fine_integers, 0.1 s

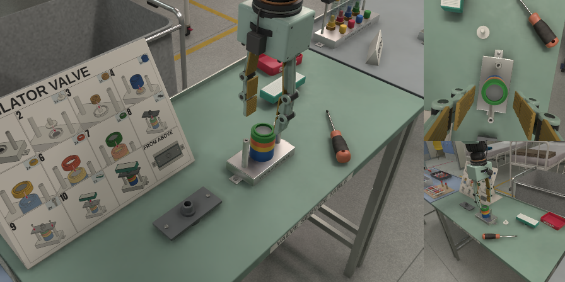R 839 434 143, 0 1 -100, -100 1 0, 74. Camera 379 1066 736, 53 -54 -66, -71 -70 0
83886,43442,14286,-22039,22272,72,7398

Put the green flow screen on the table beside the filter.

83907,43496,14246,-22082,22331,-1,7396
